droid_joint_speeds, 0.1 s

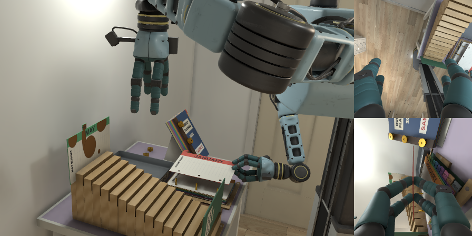R joints -12 40 -92 73 88 102 141, 179 -259 87, 100 -5 -3, -3 -11 -99, 0, tips 19 -5 130, 19 6 130, -19 6 130, -19 -5 130. L joints 98 58 -80 115 -79 103 -32, 415 218 461, 0 0 -100, 0 -100 0, 112, tips 19 66 131, 19 -66 131, -19 -66 131, -19 66 131. Torso joints 870. Base. Camera 301 895 663, 8 -94 -33, -99 -11 6

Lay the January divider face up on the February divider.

[0.00, 0.00, 0.00, 0.01, 0.00, 0.00, -0.01, 1.00, 0.000, 0.000, 0.000, 0.000, 0.000, 0.000, 0.000, 0.000, 0.000, 0.000, 0.000, 0.000, 0.00, 0.00, 0.00, 0.00, 0.00, 0.00, 0.00, 0.00, 0.000, 0.000, 0.000, 0.000, 0.000, 0.000, 0.000, 0.000, 0.000, 0.000, 0.000, 0.000, -0.001, 0.000, 0.000, 0.00]
